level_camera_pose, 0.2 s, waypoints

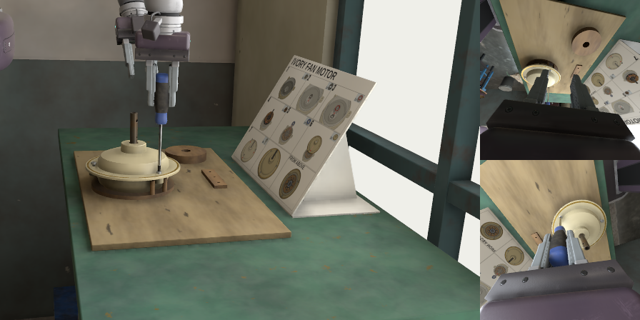R -132 217 1157, 0 100 1, -100 0 -6, 27. L -209 209 1442, 20 89 -40, 95 -9 29, 42. Base. Camera 1238, 2 27 96, 100 -6 0
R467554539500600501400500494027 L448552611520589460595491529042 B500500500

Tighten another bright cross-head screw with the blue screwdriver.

R467555539500600501411500545000
